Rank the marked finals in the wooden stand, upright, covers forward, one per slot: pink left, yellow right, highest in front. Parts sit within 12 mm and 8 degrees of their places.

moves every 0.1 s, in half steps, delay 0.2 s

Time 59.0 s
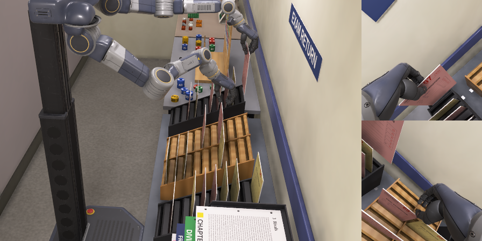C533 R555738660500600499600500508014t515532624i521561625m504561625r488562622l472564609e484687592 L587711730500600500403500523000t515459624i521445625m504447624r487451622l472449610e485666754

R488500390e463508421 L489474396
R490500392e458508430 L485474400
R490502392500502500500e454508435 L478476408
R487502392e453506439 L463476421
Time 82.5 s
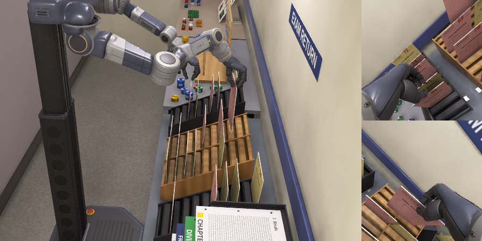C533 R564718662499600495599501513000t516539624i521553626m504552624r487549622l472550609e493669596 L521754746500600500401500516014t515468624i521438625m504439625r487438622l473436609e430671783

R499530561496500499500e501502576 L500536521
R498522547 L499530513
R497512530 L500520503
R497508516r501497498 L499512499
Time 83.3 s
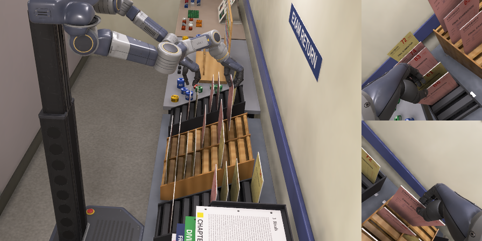C533 R564727679499600491599502513000t516539624i521553626m504552624r488548621l472550609e493669615 L522764752500600500401500516014t515468624i521438625m504439625r487438622l473436609e433673782

hold
hold
L496498496
R497498495 L497498495
hold
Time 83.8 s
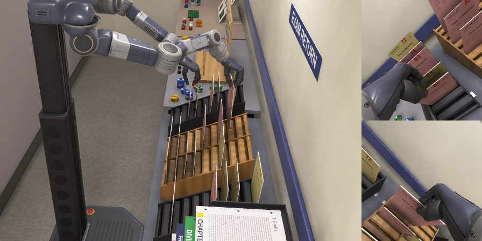C533 R565727679500600492599502513000t516539624i521553626m504552624r487549621l472550609e493669615 L522764752500600500401500515014t515468624i521438625m504439625r487438622l473436609e432673782

hold
hold
R496516496499502499500 L497502495
R494532495497504500500 L498510493
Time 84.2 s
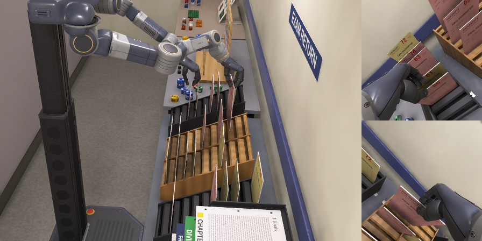C533 R565727679500600492599502513000t516539624i521553626m504552624r487549621l472550609e493669615 L522764752500600500401500515014t515468624i521438625m504439625r487438622l473436609e432674782

R494540495499506501500 L498518496
R497538497 L497524497
R500528503501502499500 L494526497
R503516505 L490524496
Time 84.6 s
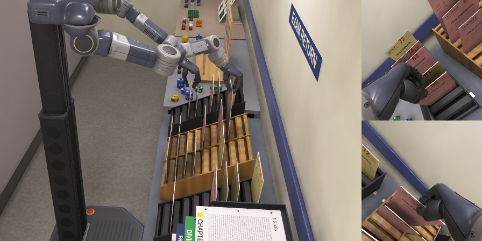C533 R564735679499600490600502510000t516539624i521553626m504552624r487549621l472550609e491673617 L522768751500600500401500515014t515468624i521438625m504439625r487438622l473436609e433677781

R505510510r500499500 L486520498
R505510510 L484520499
R502514504 L486520501
R497520495 L490518499t500495500i500503500m500503500r500504500l500503500
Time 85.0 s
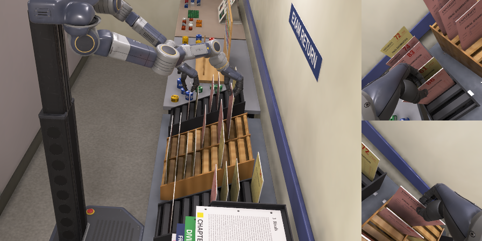C533 R566739681499600491600502509000t516539624i521553626m504552624r487549622l472550609e490674622 L519773751500600500401500516014t515468624i521438625m504439625r487438622l473436609e431680779

R492532485504500498500 L496512496i500504500m500504500r500505500l500504500
R490542478508500500500 L498504496t500495500i500504500m500504500r500505500
R492546476510500501500e494520476 Lt500495500i500504500m500504500r500505500l500504500
R496544478511500499500 L497498497t500495500i500504500m500504500r500505500l500504500
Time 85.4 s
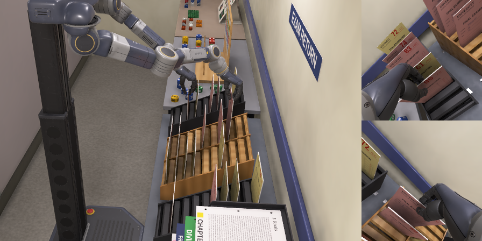C533 R565746679499600494600501510000t516539624i521553626m504552624r487549622l472550609e489678619 L519776751500600500401500515006t515463624i521442625m504443625r487443622l473439609e431682778

R498536482510500498500 Lt500495500i500505500m500505500r500505500l500504500
R496528486507500498500 Lt500499500i500502500m500505500l500504500
R497512492 Lt500495498i500502499m501500500r500502500l500505500
Lt501490496i500503498m501499499
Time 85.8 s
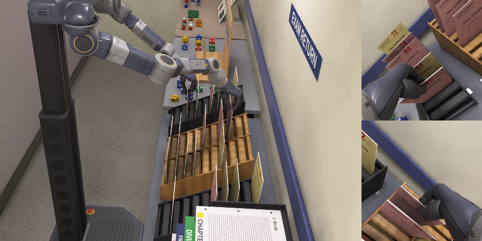C533 R565755676500600501600500510000t516539624i521553626m504552624r487549622l472550609e488682615 L518776751500600500401500515000t515461625i521445626m503447626r487448622l472444609e431682778

Lt501486495i500505498m501500499r500501500
Lt501489496m500502499r500502499
Rt500507497i499495498 Li500506498m500503499r501503499
Rt500502499i500498499r500499500 L499492499
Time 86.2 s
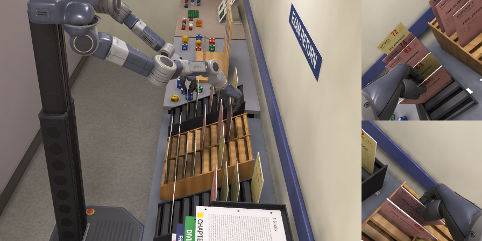C533 R565755675500600501600500509000t516539624i521553626m504552624r487549622l472550609e488682615 L518776751500600500401500516000t516458624i521444625m504446625r487449622l472448609e431682778

Rt500499500i500501500m500501500r500501500l500501500 L500486497500502500500
Rt500498500i500502500m500503500r500503500l500503500 L501474499500504500500r500502499
Rt500497500i500503500m500504500r500505500l500504500 L503462497501506499500
R497490497t500496500i500504500m500505500r500505500l500505500 L503448497500506500500
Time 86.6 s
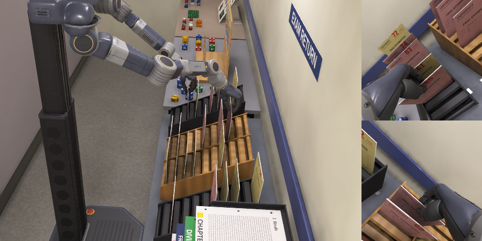C533 R565755675500600501600500509001t516537624i521555626m504553624r487550622l472551609e488682615 L519773751500600500401500517000t516459624i521445625m504446625r488450622l472448609e432679780

R497478497t500496501i500507500m500505501r500508499l501508500 L504436498500506500500
R498458496t500497500i500505500m500505501r500508500l500508500 L505428497e517434517
R497442495l500507500 L507426495500504500500e516434515
R498432485t500499500l500505500 L505430494e513446509
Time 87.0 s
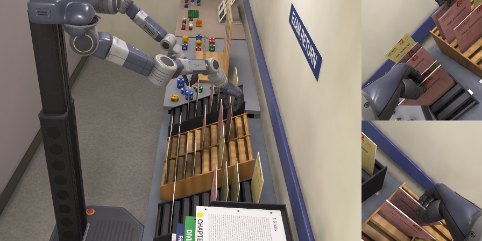C533 R565750675500600501600500510012t515533624i521561626m504559625r487559621l473559609e489681613 L520760751501600500402501521000t516459624i521445625m504447625r487450622l472448609e434667784

R497430473 L505440491e507454507
R496442453l500501500 L502454486
R493460432 L499466475
R491480414e491498423 L498480460
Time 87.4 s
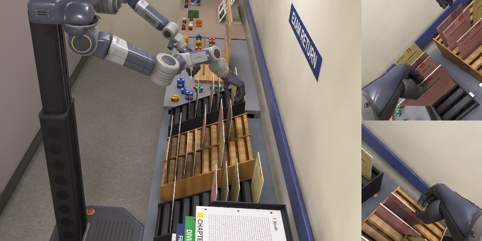C533 R565736670500600501600500509014t515532624i521561626m504561625r487561622l473564609e491677603 L522747750501600500403501522000t516459624i521445625m504447625r487450622l472448609e435657785

R492494401 L496492448
R493500394499502501500 L494500435
R491502393 L495500428
R491502396e468506428 L493502424
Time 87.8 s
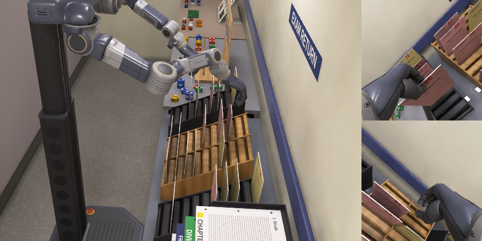C533 R564734649500600501600500509014t515532624i521561626m504561625r487562622l473564609e487678585 L522745739500600500403500522000t516459624i521445625m504447625r488450622l472448609e435663784

R491502396e465502431 L493502424
R491500393500502500500e461504436 L493502424
R491502393e459504441 L491502423
R491502396e459502447 L493504424497500500500
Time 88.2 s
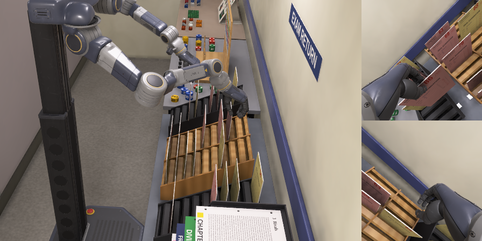C533 R563734625500600500600500508014t515532624i521561626m504561625r487562622l473564609e478680569 L521746722500600500403500522000t516459624i521445625m504447625r487450622l472448609e438675780

R491502396e459500453 L495504428494500500500
R491502393e461500457 L493504430494500500500
R490500394497502500500e461498462 L492504431494500500500
R491500396e464496468 L492504434493500499500t499490497i499507498
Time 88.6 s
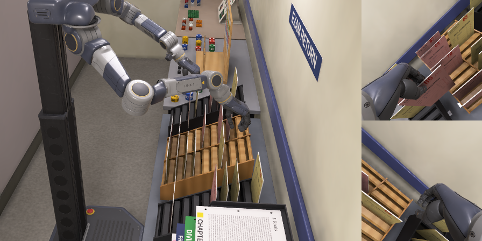C533 R561735602500600501600500508014t515532624i521561626m504561625r487562622l473564609e468680557 L520747706500600497402501522000t516459624i521445625m504447625r488450622l472448609e444685774

R491502396e467496471 L494502435493500499500
R491502396e469498475 L494504438494500500500
R493502397500502500500e473496479 L494504444494500500500
R493506405e479498487 L495502455494500500500
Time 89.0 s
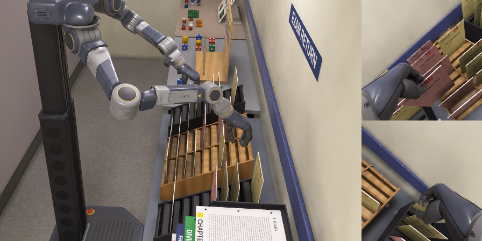C533 R560736578500600499600500507014t515532624i521561626m504561625r487562622l473564609e460679550 L519748691500600492402502522000t515459624i521445626m504447625r487450622l472448609e449693767

R492512415e485502492 L495502466494500500500
R494516435 L494502476
R495518455 L496500486
R497516476
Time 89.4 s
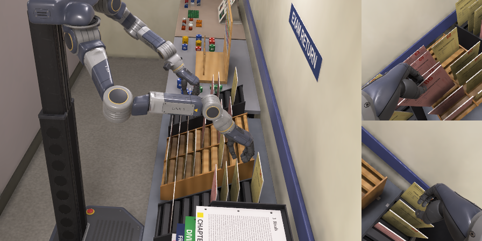C533 R559739559500600500600500506014t515532624i521561626m504561625r487562622l473564609e456680547 L518749682500599489402502522000t515459625i521445626m504447625r487450622l472448609e452697763

R498512490
R497506500
hold
hold
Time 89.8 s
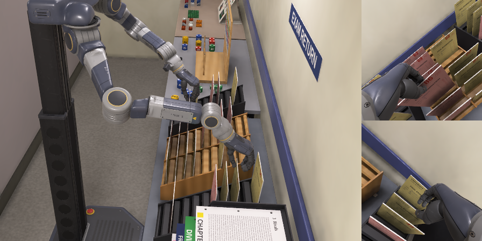C533 R559742555500600500600500506014t515532624i521561626m504561625r487562622l473564609e456681548 L518748681500599489402502522000t515459625i521445626m504447625r487450622l472448609e452697762

hold
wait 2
R499498504 L497500503
R497498506
hold
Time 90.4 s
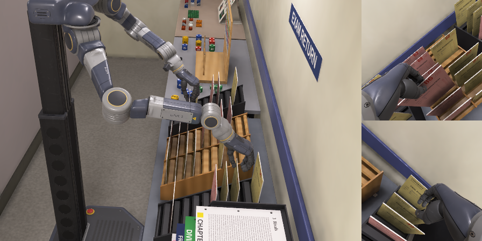C533 R559742555500600499600500506014t515532624i521561626m504561625r487562622l473564609e456681548 L518748682500599489402502522000t515459625i521445626m504447625r487450622l472448609e452697762

hold
hold
R497508503501502499500 L494514497
R496516504 L491530495497502500500
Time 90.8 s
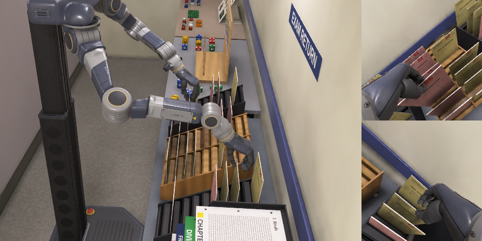C533 R559742556500600499600500506014t515532624i521561626m504561625r487562622l473564609e455681548 L518749682500599489402502522000t515459625i521445626m504447625r487450622l472448609e452697762

R496522504 L491538495e493508496
R497524503 L493536499499502499500
R495526503 L499526504
R490524502 L505516510
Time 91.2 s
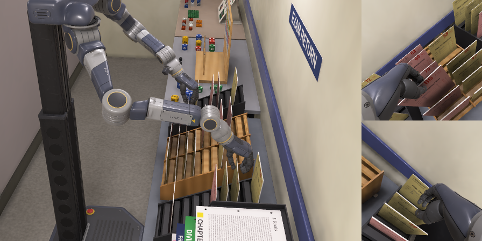C533 R559746557500600500600500505014t515532624i521561626m504561625r487562622l473564609e455684549 L517755681499599487403502523000t515459625i521445626m504447625r487450622l472448609e450699761

R486522501 L508512512t500490496i500508497
R486520501 L506512514
R487520502 L502516507
R492518500t500504500i500495500m500496500r500495500l500496500e503502503 L499522499503500500500
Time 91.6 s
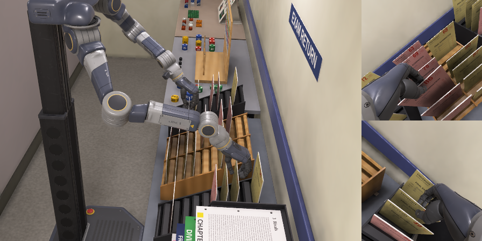C533 R557752557500600500600500505014t515532624i521561626m504561625r487562622l473564609e454687550 L519759683500599487403503523000t515459624i521445626m504447625r487450622l472448609e450699761

R496512502t500505500i500494500l500495500 L495532490506500500500
R499504501t500505500i500494500m500495500r500494500l500495500 L493542483506500500500
Rt500505500i500493500m500495500r500494500l500495500 L496548480508500500500
Rt500504500m500495500r500494500l500495500 L499546480510500498500
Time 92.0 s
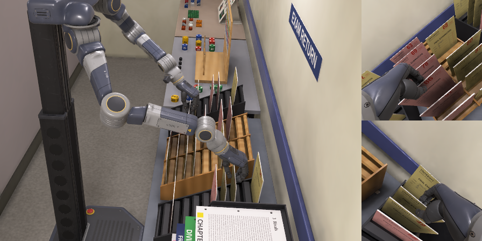C533 R556755557500600500600500505006t515536624i521557626m504558625r487557622l473560609e454687551 L518766682500599490403502523000t515459624i521445626m504447625r487450622l472448609e449703757

Rt500505500m500495500l500495500 L498536485508500500500
Rt500504498i500496498m500500499r501495500l500493500 L497526489507500498500
Rt500508497i499494498m500501499 L497514495
Rt501512495i499492497m500500499
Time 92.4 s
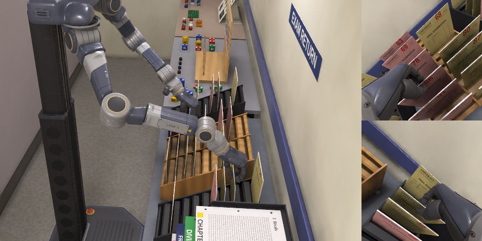C533 R556755557500600500600500505000t515538625i521553626m504552625r487551622l472554609e454687551 L518775678500600496403501524000t515459624i521445626m504447625r487450622l472448609e450708751

Rr500498499
Rt501512496i499491497m500498500r500497499
hold
hold
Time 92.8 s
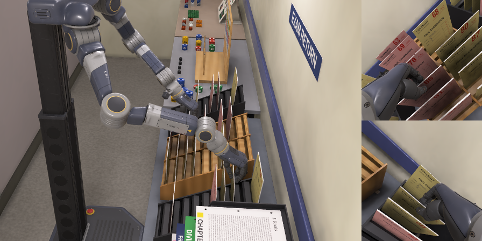C533 R556755557500600500600500505000t516539624i521553626m504553624r487549622l472549609e454687551 L518776677501600497403501524000t515459624i521445626m504447625r487450622l472448609e450708750

R499490501500498500500 Lt500495498i500504498m500501499r500501500
R499480501 Lt500501500i500501500m500501500r500501500
R501464501500496500500 Lt500501500i500498500m500498500r500498500l500498500
R504448501500494500500 Lt500502500i500497500m500497500r500496500l500497500
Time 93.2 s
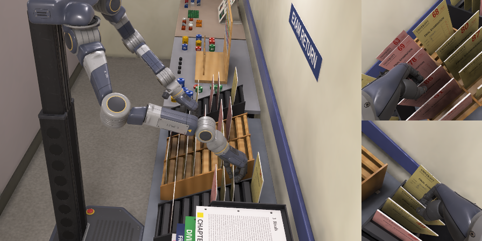C533 R556754557500600500600500506000t515539624i521552626m504552625r487548622l472549609e453687550 L518776677501600497403501524000t516460624i521445625m504447625r487450622l472448609e450708750

R507428501500494500500 L499492501t500503500i500496500m500495500r500495500l500495500e510494504
R507414501500494500500 L499482501t499507500i500494500m500494500r500492500l500493500
R506410503500494500500e512458484 L497466500i500497500r500492500l500493500
R504412504e511456485 L497450503l500493500
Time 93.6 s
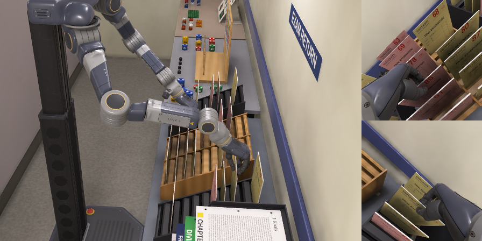C533 R558741557500600500599500510000t516539624i521553626m504552625r487548622l472549609e454681547 L519775677501600497403501524006t516463624i521441626m504443625r487446622l472444609e451707751

R502412507e509458487 L499432504m500498501r500497500
R499414513e509462490 L500422508
R495416520e507460490 L501418517501500501500
R492418527e508460491 L504420528501498501500
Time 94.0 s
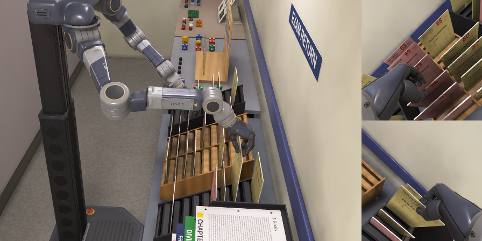C533 R559722557500600500599500512000t516539624i521553626m504552625r487548622l472549609e456672544 L519763678501600497403501523014t515468624i521439626m504439625r487439622l472436609e453703755

R485424540e502464491 L505428539
R480432552e505468494 L507436552500498500500
R475446567e505474497 L508450563
R472462579e506482500 L511462572500498500500
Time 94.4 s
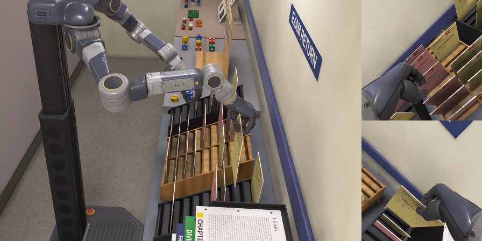C533 R557705564500600500599500512000t516539624i521553626m504552625r487548622l472549609e456663541 L520746685500600498403501523014t515468624i521439626m504438626r487438622l472436609e454696762

R470480591e510490504 L513476579
R466496598e513496506 L513486584500498500500
R464508597e518502510 L513492587501498501500
R467518594503498500500e524508516 L513494587501498501500
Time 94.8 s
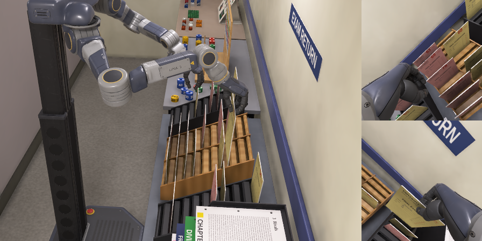C533 R551698583501600500599499512000t516539624i521553626m504552625r487548622l472549609e457661542 L523739701500600498402501521014t515468624i521439626m504438626r487438622l472436609e447688772

R469536585504498501500 L513496587501496499500
R470550575506500500500 L513502587
R471562565506500500500 L513512581500498500500
R474572560507500501500e507546519 L513524576501498501500
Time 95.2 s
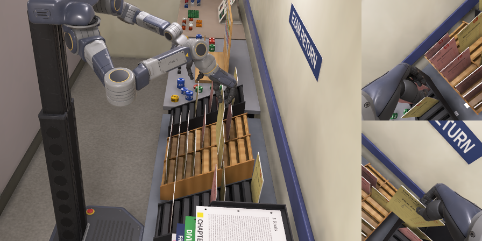C533 R544704603500600502599499513000t516539624i521553626m504552625r487548622l472549609e461665545 L526738720500600499402501519014t515468624i521439626m504438626r487438622l472436609e439681778

R476582554508500500500e501550520 L510536573
R479586551507500498500e497554521 L510546570501498499500
R479580548506500500500e497554524 L509552562501496499500
R480572541506500500500e494548522 L507554552
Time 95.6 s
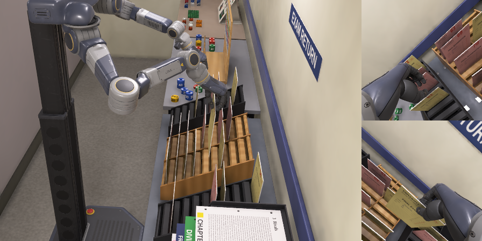C533 R539721616500600507599499512000t516539624i521553626m504552625r487548622l472549609e461676549 L529744738500600499402500518014t515468624i521439626m504438626r487438622l472436609e435679780

R482560532506500500500 L505548539
R486546525 L503540527
R490530518501500499500t500511496i500492497m500499499r501497498 L501528514
R493516510501500499500 L499516504e508504497
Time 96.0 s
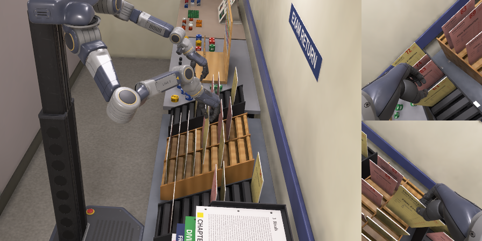C533 R535736625500599511599498512000t516539624i521553626m504552625r487548622l472549609e460686554 L531756749500600500401500516014t515468624i521439626m504438626r487438622l472436609e435681779

R496506502 L497508500e507500498
L499502499500498500500e506500500
R497500497r500499499
hold
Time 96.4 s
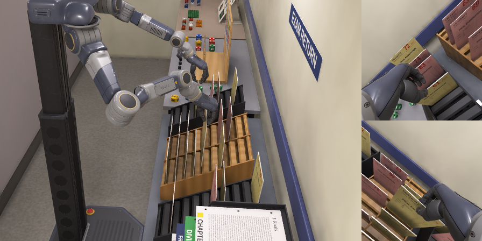C533 R534740627501599512599498512000t516539624i522553626m504551624r488548622l472549609e459688555 L531760750500600500401500516014t515468624i521439626m504438626r487438622l472436609e436681778

L497496500
hold
hold
R498498496
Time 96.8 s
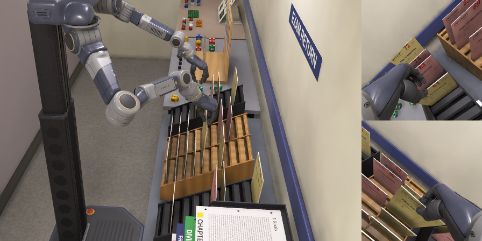C533 R534740627501599512599498512000t516539624i522553626m504552624r487548622l472549609e459688555 L531759750500600500401500516014t515468624i521439626m504438626r487438622l472436609e436681778

hold
hold
hold
R496500499 L496498499
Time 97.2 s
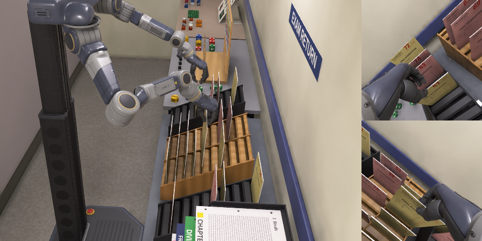C533 R534740627501599512599498512000t516539624i522553626m504552624r487548622l472549609e459688554 L531759750500600500401500516014t515468624i521439626m504438626r487438622l472436609e436681778

R490500499 L490498499 B503500500
R484498499 L484498499 B506500500
R480500501 L483500498 B509500500
R477502501 L480500498 B511500500
R474500499 L473500500 B513500500
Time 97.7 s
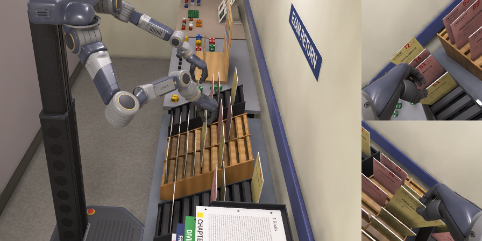C533 R534740627501599512599497512000t516539624i522553626m504552624r487548622l472549609e460689554 L531759750500600500401500516014t515468624i521439626m504438626r487438622l472436609e436681778

R473498500e488500492 L470500500 B514500500
R470498500 L470498500 B514500500
R472498499 L473496500 B513500500
R475498501 L476498500 B511500500
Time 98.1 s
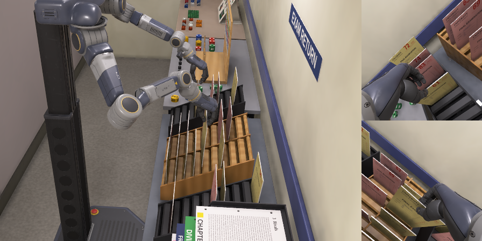C533 R534740627501599512599497512000t516539624i522553626m504552624r487548622l472549609e462689552 L531760750500600500401500515014t515468624i521439626m504438626r487438622l472436609e436681778

R480498501 L479498500 B508500500
R484500499 L484498499 B506500500
hold
hold
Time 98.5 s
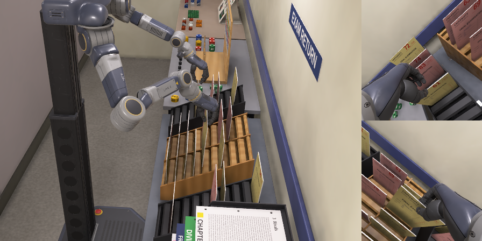C533 R535740627501599512599497512000t516539624i522553626m504552624r487548622l472549609e463691551 L532759750500600500401500516014t515468624i521439626m504438626r487438622l472436609e436681778

R497498500
hold
hold
hold
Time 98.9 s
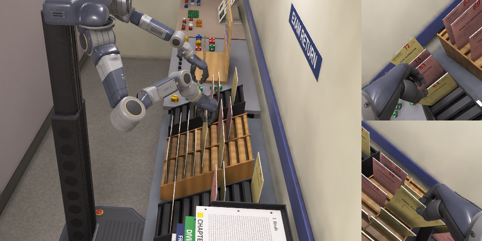C533 R534740627501599512599497512000t516539624i522553626m504552624r487548622l472549609e464691551 L531759750500600500401500516014t515468624i521439626m504438626r487438622l472436609e436681778

R497516503500502500500 L499504499
R497530506500504500500 L496510499
R497536506500504500500 L496518499
R497536503500504500500 L494524500
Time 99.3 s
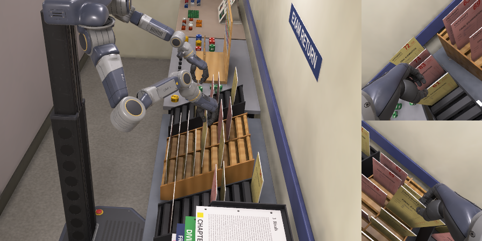C533 R534743628501599512599498511000t516539624i522553626m504552624r487548622l472549609e463693553 L531760750500600500401500516014t515468624i521439626m504438626r487438622l472436609e436682778

R500528497 L493526499
R505518488 L490524499
R508512485 L487522499
R505510486 L484522499
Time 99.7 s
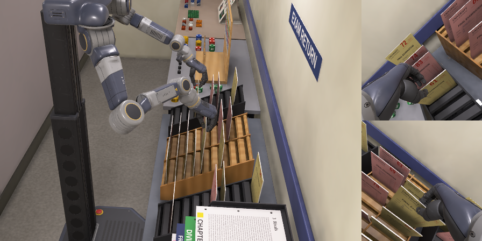C533 R535750628501599511600498509000t516539624i522553626m504552624r487548622l472549609e462696554 L531766750500600499401500516014t515468624i521439626m504438626r487438622l472436609e436685777

R501514493499500499500e501498499 L487520499
R496522502 L490518499t500495500i500505500m500505500r500504500l500503500
R489534512496500499500 L496512499m500506500r500505500l500504500
R488542519494500500500 L499506499t500495500i500506500m500506500r500505500l500504500
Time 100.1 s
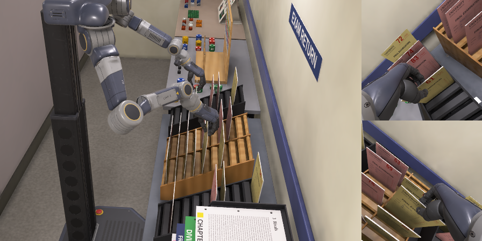C533 R536753626501599511600498509000t516539624i522553626m504552624r487549622l472549609e461696554 L528771750500600500401500515014t515468624i521439626m504439626r487438622l472436609e434687775

R491546519492500500500 Lt500495500i500506500m500506500r500505500l500504500
R494546519489500501500 Lt500495500i500506500m500506500r500505500l500504500
R497538516490500499500 Lt500497500i499502499r500505500l500504500
R498526511493500499500e515508519 Lt501496498i499503498m500501499r500507500l500508500
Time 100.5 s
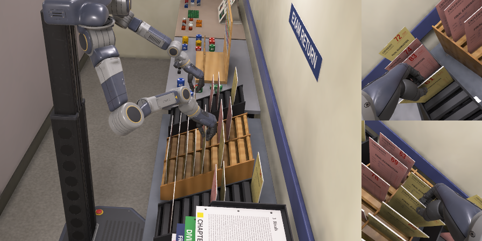C533 R534763630501600505600498510000t516539624i522553626m504552624r487549622l472549609e462702561 L528772750500600500401500516001t515462625i522446626m504447626r487445622l472441609e435687775

R499512504 Lt501491496i499505497m500501498r500505500
R500504500 Lt501486495i500504498
Li500503498m500501499r501502499l501502500
Li500503498
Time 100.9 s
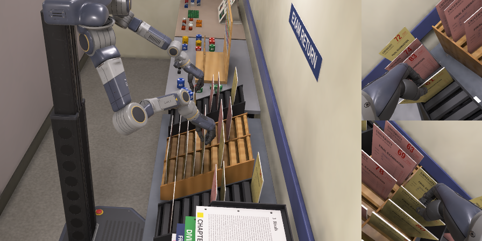C533 R534768632501600501600499510000t516539624i522553626m504552624r487549622l472549609e464703563 L528772750500600500401500515000t515463625i521449626m504449625r487451622l472449609e435687775

Lt501488496i500503498
Li500503498
hold
L497498497
hold
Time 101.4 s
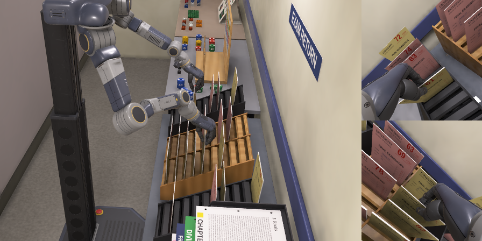C533 R534768632501600501600499510000t516539624i522553626m504552624r487549622l472549609e464703563 L528772750500600500401500515000t515462625i521449626m504449625r488451622l473451609e435687775

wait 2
Re488512508
Re464532522
Re451544534
Re450546541
Re450544547
